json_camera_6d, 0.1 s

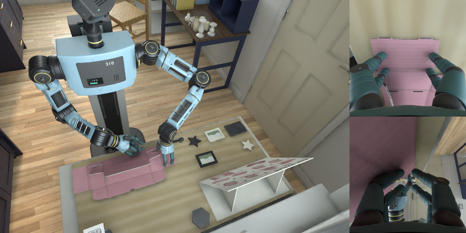R -181 158 1115, 69 30 66, -25 -76 60, 13, tips 19 -14 130, 19 15 131, -19 15 131, -19 -15 131. L -50 206 1153, -8 63 77, 34 74 -57, 81, tips 19 48 131, 19 -49 131, -19 -48 131, -19 48 131. Base. Camera 1051, 8 -63 -77
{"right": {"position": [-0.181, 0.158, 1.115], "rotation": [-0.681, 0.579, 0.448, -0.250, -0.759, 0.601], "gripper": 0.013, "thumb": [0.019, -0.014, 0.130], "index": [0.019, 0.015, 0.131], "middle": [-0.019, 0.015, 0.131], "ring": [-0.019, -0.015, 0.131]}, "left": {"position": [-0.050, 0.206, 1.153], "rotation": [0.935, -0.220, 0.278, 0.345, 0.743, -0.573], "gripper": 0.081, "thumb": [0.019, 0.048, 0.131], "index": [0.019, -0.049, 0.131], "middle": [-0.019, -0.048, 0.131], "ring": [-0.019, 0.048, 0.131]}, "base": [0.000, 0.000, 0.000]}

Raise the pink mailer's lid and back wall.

{"right": {"position": [-0.177, 0.165, 1.113], "rotation": [-0.680, 0.582, 0.446, -0.256, -0.758, 0.600], "gripper": 0.016, "thumb": [0.019, -0.017, 0.132], "index": [0.019, 0.015, 0.130], "middle": [-0.019, 0.015, 0.132], "ring": [-0.019, -0.015, 0.131]}, "left": {"position": [-0.050, 0.211, 1.163], "rotation": [0.938, -0.216, 0.270, 0.338, 0.741, -0.580], "gripper": 0.066, "thumb": [0.018, 0.047, 0.131], "index": [0.019, -0.045, 0.132], "middle": [-0.019, -0.048, 0.131], "ring": [-0.019, 0.048, 0.131]}, "base": [0.000, 0.000, 0.000]}
